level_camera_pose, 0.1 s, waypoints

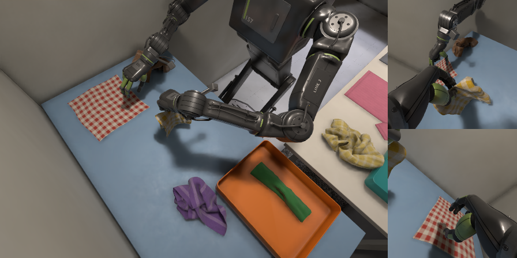R -217 734 556, -29 92 -26, -64 -39 -67, 46, tips 15 16 124, 24 78 125, 6 78 125, -10 40 66, -21 39 60. L -41 678 436, -4 100 5, 65 7 -76, 0, tips 16 -44 122, 23 -58 124, 6 -58 123, -10 -43 56, -22 -42 51. Base. Camera 830, 5 88 46, 100 -5 0
R446683389471592474436461433046t500500500i500500500m500500500r500500500l500500500 L490669359496600505565507424000t500500500i500500500m500500500r500500500l500500500 B500500500

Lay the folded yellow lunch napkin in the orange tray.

Rr500501499l501500499 L490670359496600505565506424000t500492497i499506498m500503498r500501500l501501501 B499500500
